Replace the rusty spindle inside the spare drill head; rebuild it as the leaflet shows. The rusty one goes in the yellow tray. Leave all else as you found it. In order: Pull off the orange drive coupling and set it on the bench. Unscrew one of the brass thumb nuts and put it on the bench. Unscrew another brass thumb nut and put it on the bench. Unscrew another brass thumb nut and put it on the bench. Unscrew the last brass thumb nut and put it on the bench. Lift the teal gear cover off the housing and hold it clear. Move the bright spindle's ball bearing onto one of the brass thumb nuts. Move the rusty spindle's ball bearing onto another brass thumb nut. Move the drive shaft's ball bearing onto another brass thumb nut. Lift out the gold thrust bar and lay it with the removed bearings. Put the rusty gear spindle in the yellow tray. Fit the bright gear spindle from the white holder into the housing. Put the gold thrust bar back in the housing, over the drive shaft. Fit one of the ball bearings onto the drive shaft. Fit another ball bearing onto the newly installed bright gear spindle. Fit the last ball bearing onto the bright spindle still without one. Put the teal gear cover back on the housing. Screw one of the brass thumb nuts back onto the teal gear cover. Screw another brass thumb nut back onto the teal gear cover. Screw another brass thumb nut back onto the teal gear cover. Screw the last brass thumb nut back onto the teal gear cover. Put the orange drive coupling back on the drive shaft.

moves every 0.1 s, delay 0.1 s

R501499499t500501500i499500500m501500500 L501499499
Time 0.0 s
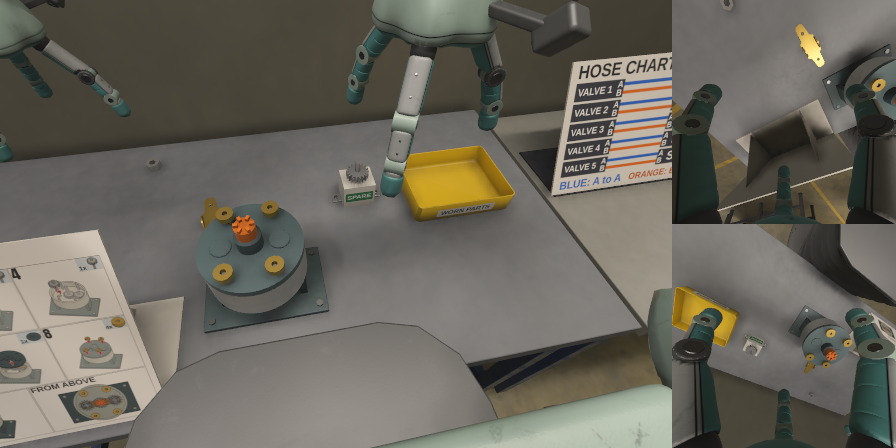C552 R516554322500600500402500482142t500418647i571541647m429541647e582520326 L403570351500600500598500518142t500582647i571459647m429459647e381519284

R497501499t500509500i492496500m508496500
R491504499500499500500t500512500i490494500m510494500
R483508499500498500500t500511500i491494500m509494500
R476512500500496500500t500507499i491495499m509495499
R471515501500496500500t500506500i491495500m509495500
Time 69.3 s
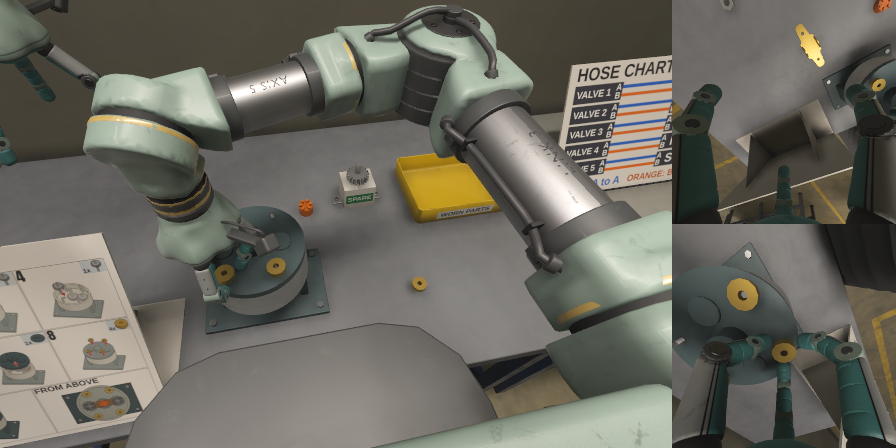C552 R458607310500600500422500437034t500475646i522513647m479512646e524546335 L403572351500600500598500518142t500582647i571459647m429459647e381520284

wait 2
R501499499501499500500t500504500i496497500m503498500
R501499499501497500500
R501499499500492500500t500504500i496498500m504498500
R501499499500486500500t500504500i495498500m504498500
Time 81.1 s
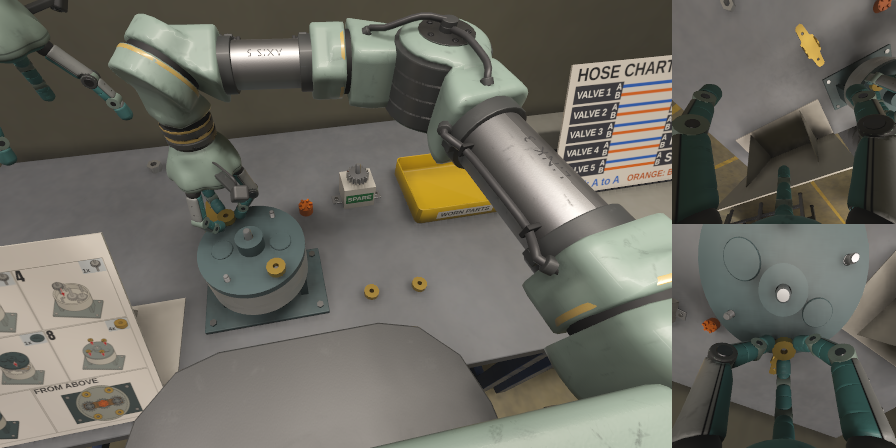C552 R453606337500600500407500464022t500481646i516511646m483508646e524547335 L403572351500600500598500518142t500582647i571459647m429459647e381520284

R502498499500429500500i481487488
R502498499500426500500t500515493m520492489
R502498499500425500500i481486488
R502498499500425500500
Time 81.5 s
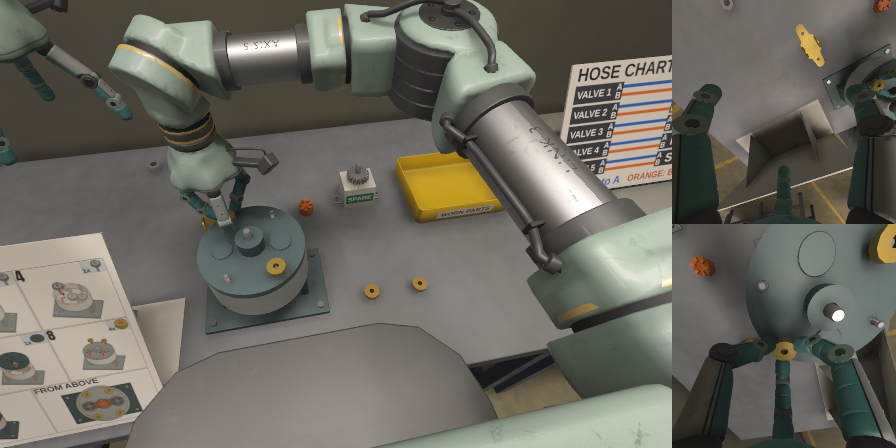C552 R454606337500600500459500409020t500482646i516511646m484507646e524542334 L403572351500600500598500518142t500582647i571459647m429459647e381520284

R502498499500425500500
R502498499500424500500
R502498499500424500500
R502498499500424500500i482485488m521493489
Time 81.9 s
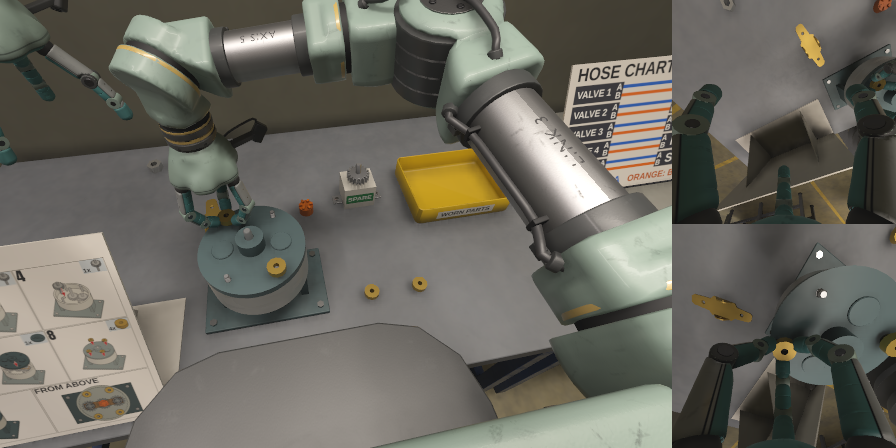C552 R454606337501600500540500408020t500482646i516511646m484507646e524538333 L403572351500600500598500518142t500582647i571459647m429459647e381520284

R502498499500425500500
R502498500500425500500
R502498500500425500500
R501498500500425500500
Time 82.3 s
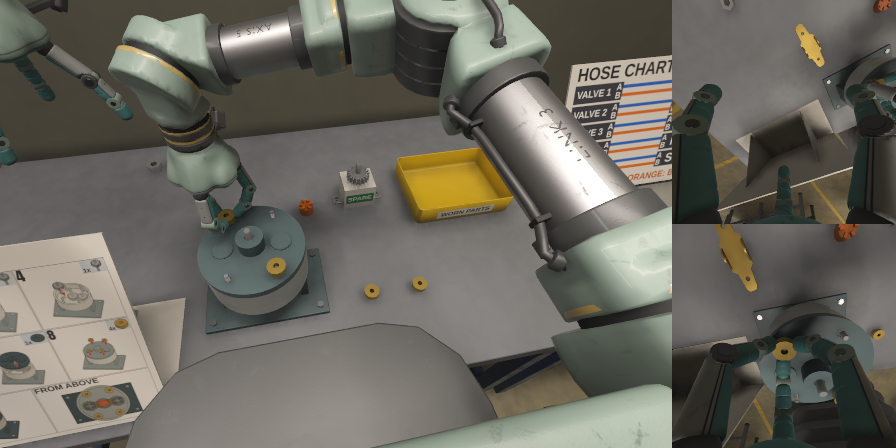C552 R454606336501600500595500468020t500482646i516510646m484508646e523535333 L403572351500600500598500518142t500582647i571459647m429459647e381520284

R501498500500425500500
R501498500500424500500
R501498500500424500500
R501498500500424500500i482485488m521494489
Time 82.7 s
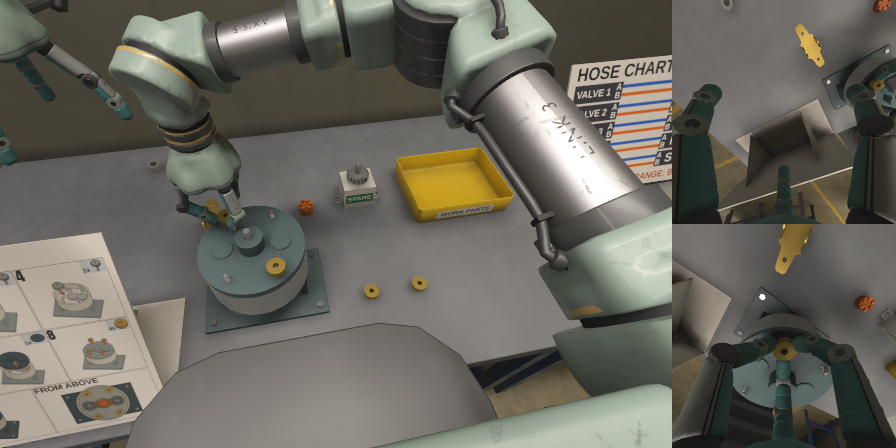C552 R454606336501600500588499548020t500482646i516510646m484508646e522533332 L403572351500600500598500518142t500582647i571459647m429459647e381520284

R501498500500425500500e500501500
R501498500500425500500
R500498500500425500500
R500498500500424500500
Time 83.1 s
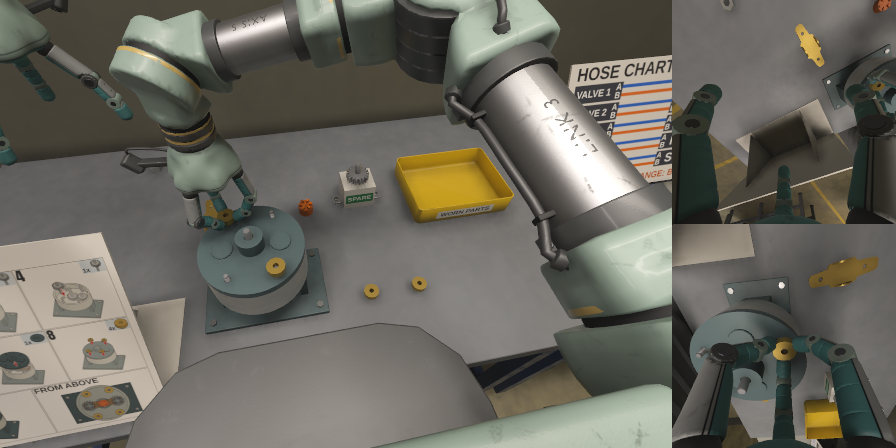C552 R454606337500600500523500597021t500482646i516510646m485508646e522532332 L403572351500600500598500518142t500582647i571459647m429459647e381520284

R500498500500424500500
R500498499500428500500
R500498499500448500500
R500499499500470500500
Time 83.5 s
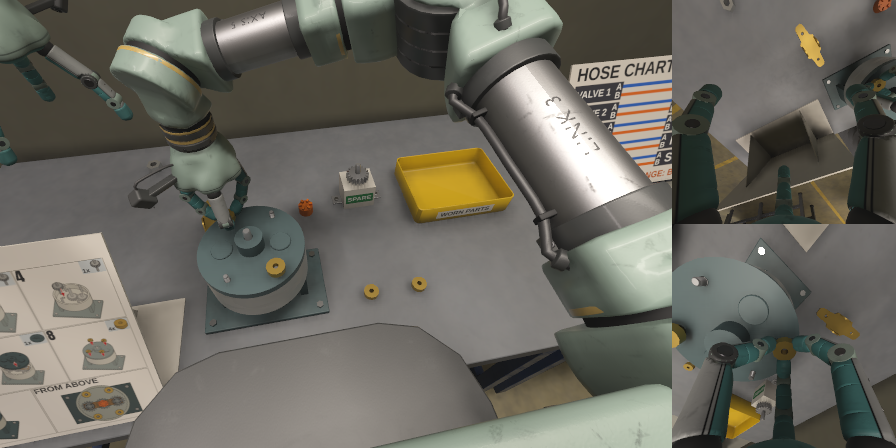C552 R454606337500600500445500584021t500482646i516509646m485508646e522531331 L403572351500600500598500518142t500582647i571459647m429459647e381520284

hold
hold
hold
hold
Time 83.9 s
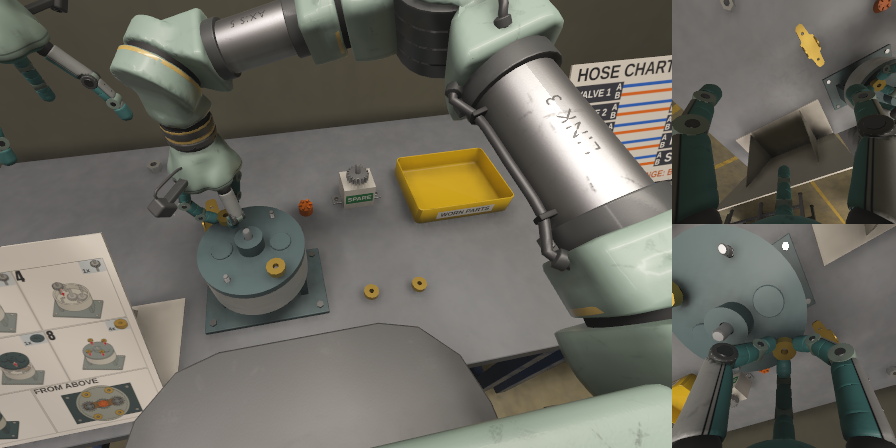C552 R454606337500600500431500573020t500482646i517509646m485508645e522530331 L403572351500600500598500518142t500582647i571459647m429459647e381520284

R500498498500503500500t500508496i490492494m511497495
R500498498500507500500t500501500i499500500m501500500
R500499498500518501500t500499500i501501500m499501500
R500499498500530501500t500498500i502501500m498501500
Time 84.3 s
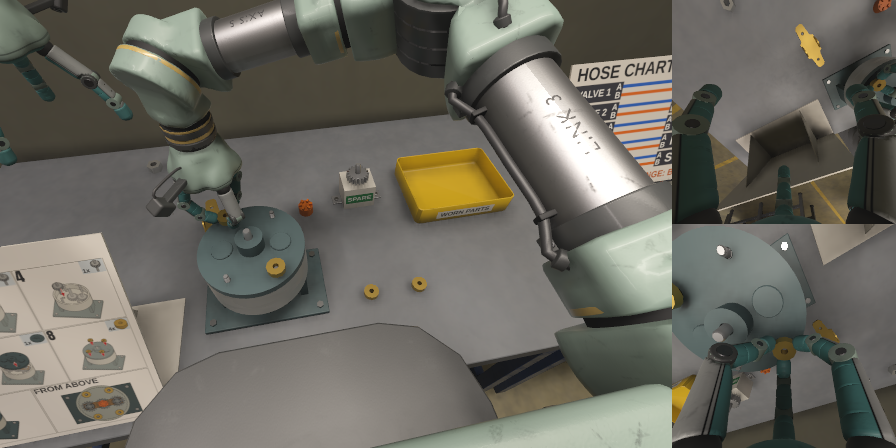C552 R454606337500600500436500577024t500480647i518510646m483509646e522530331 L403572351500600500598500518142t500582647i571459647m429459647e381520284

R500499499500547501500t500497500i503502500m497502500
R501499499500560500500
R502499499500569500500i502501500
R502499499500573500500t500499500m498501500
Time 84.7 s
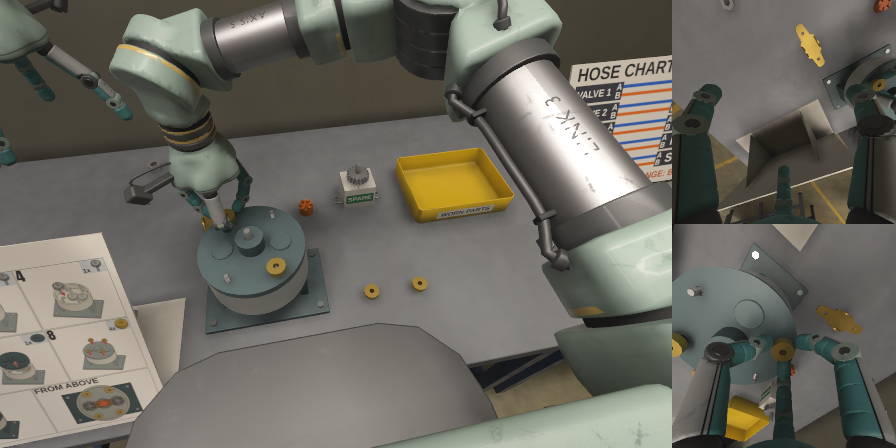C552 R453606337500600500489500599030t500477647i521512646m481511646e522531331 L403572351500600500598500518142t500582647i571459647m429459647e381520284

R502499499500575500500
R501499499500575500500t500499500
R501498499500576501500t500499500i501501500m499501500
R501498499500576501500t500499500
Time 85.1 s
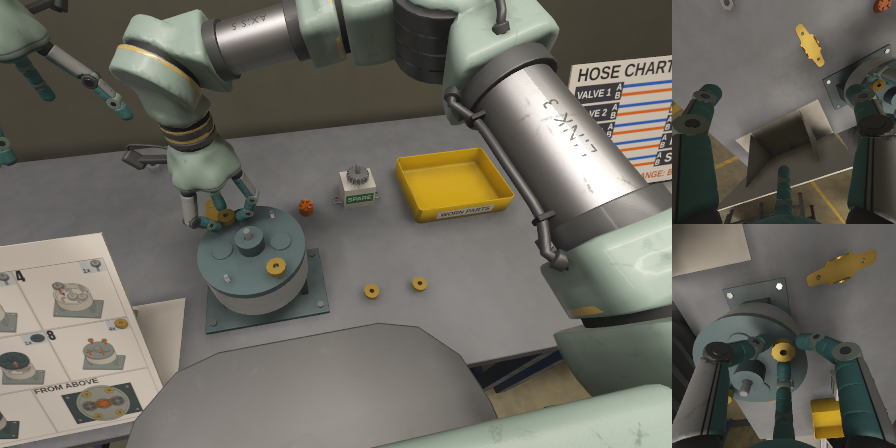C552 R453606337500600500566500575032t500476647i521512646m479512646e522533332 L403572351500600500598500518142t500582647i571459647m429459647e381520284

R502498499500576500500t500499500m499501500e501510503
R502499499500575500500
R501499499500575500500
R501499499500575500500
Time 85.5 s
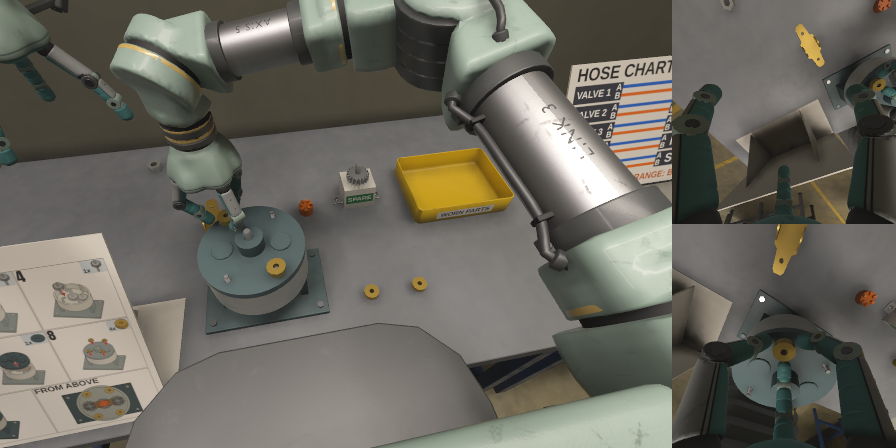C552 R454606337500600500600500502034t500475647i522513646m478513646e523535333 L403572351500600500598500518142t500582647i571459647m429459647e381520284

R501499499500575500500
R502498499501576500500
R502499499500576500500
R502499499500576500500
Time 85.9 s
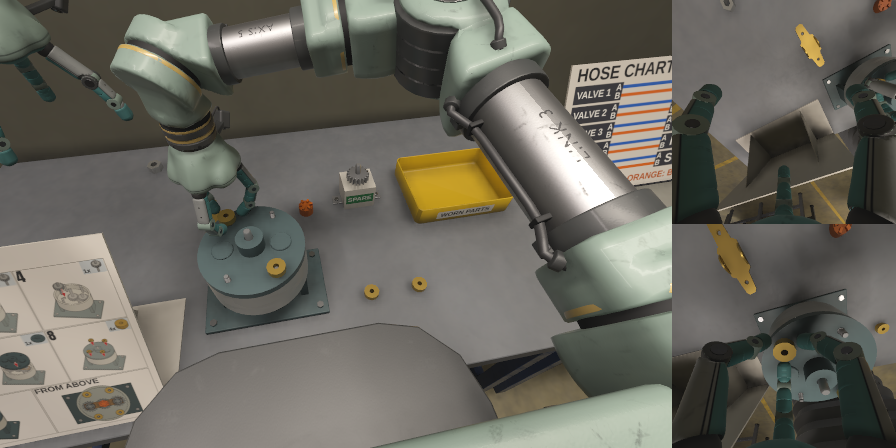C552 R454606337500600500568500427034t500475647i522513646m478513646e524537333 L403572351500600500598500518142t500582647i571459647m429459647e381520284

R501499498500575500500e499514502
R501499499500575500500
R501499498500575500500
R501499499500575500500
